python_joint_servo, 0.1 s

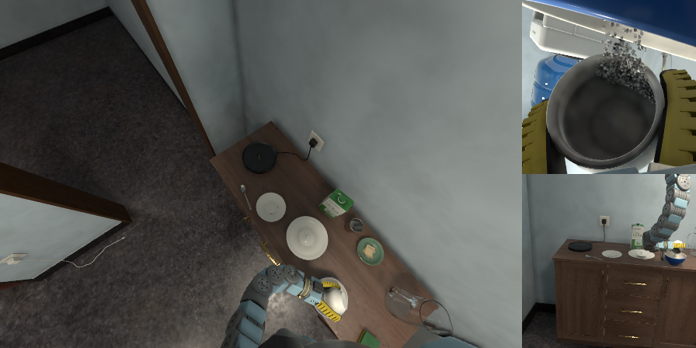R joints 62 -11 -9 21 -100 -28 96, -57 -167 122, -86 -47 -17, 49 -70 -52, 84. Torso joints 517. Base. Camera 265 -34 1040, 29 -22 -93, -60 -80 0
arm.servo_j([1.076, -0.189, -0.154, 0.369, -1.747, -0.497, 1.668])
arm.gripper.move(0.084)
torso.move(0.517)
base.move(0.000, 0.000, 0.000)

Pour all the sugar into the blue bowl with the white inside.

arm.servo_j([1.046, -0.184, -0.149, 0.350, -1.776, -0.511, 1.761])
arm.gripper.move(0.074)
